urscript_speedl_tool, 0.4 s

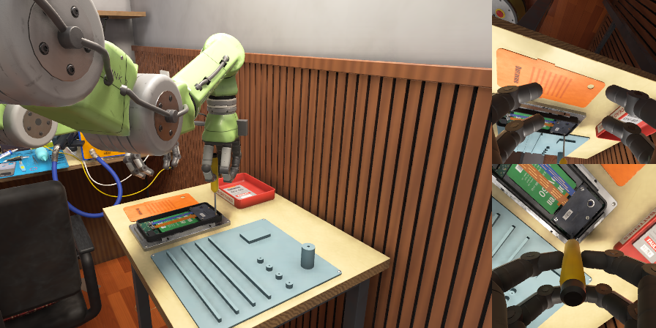R -50 293 720, -1 100 -1, 23 1 97, 11, tips 19 -14 130, 18 13 131, -18 6 130, -18 -6 130. L -224 323 863, 34 90 -26, 60 0 80, 60, tips 18 38 138, 18 -38 139, -18 -39 139, -18 38 139. Base. Camera 1218, 0 34 94, 100 0 0

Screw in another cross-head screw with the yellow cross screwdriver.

speedl(in_tool([0.018, 0.026, -0.002, 0.00, -0.01, -1.55]), a=5) # right
rq_move(255) # right
set_thumb([0.000, 0.000, 0.000]) # right
set_index([0.000, 0.000, 0.000]) # right
set_middle([0.000, 0.000, 0.000]) # right
set_ring([0.000, 0.000, 0.000]) # right
speedl(in_tool([0.000, 0.000, 0.000, 0.00, 0.00, 0.00]), a=5) # left
rq_move(133) # left
set_thumb([0.000, 0.000, 0.000]) # left
set_index([0.000, 0.000, 0.000]) # left
set_middle([0.000, 0.000, 0.000]) # left
set_ring([0.000, 0.000, 0.000]) # left
set_base([0.000, 0.000, 0.000])
